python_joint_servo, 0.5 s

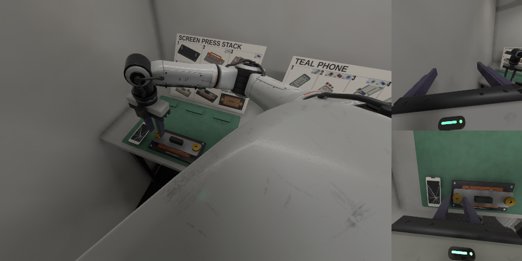R joints 67 36 -67 101 -110 98 128, 479 -161 68, 7 2 -100, -93 -35 -7, 38. L joints 6 44 70 134 -80 89 -4, 361 385 427, 91 -41 -11, -41 -91 0, 128. Torso joints 346. Base. Head -42 52. Camera 125 -50 506, 45 -41 -79, -68 -74 0
right.servo_j([1.167, 0.631, -1.176, 1.755, -1.917, 1.717, 2.232])
right.gripper.move(0.038)
left.servo_j([0.104, 0.766, 1.219, 2.341, -1.401, 1.551, -0.064])
left.gripper.move(0.128)
torso.move(0.346)
base.move(0.000, 0.000, 0.000)
head.move(-0.741, 0.914)

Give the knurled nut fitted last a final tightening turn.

right.servo_j([1.193, 0.903, -1.159, 2.184, -1.923, 1.593, 1.499])
right.gripper.move(0.060)
head.move(-0.740, 0.914)
